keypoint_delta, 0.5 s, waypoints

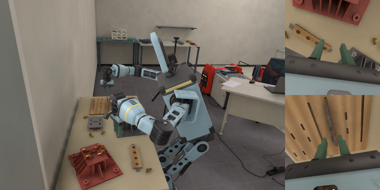R -275 704 1617, 0 100 0, -99 0 -16, 30. L -112 672 993, 0 100 0, -56 0 83, 44. Base. Camera 1677, 2 40 92, 100 -5 0

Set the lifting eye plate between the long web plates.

R499567498500501503500501503 L500500500 B500500500
